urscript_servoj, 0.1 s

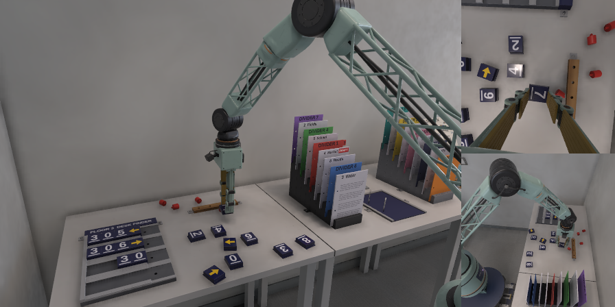R joints -6 44 95 0 41 -63, 850 94 72, 0 1 -100, 93 -36 0, 49. Torso joints 16. Base. Camera -17 749 639, 75 -58 -31, -61 -79 0
servoj([-0.1124, 0.7616, 1.6590, 0.0074, 0.7183, -1.0970])
rq_move(185)
set_torso([0.016])
set_base([0.000, 0.000, 0.0000])

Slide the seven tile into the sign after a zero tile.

servoj([-0.1905, 0.7592, 1.6648, -0.0046, 0.7164, -1.0273])
rq_move(198)
set_base([0.000, 0.000, 0.0001])
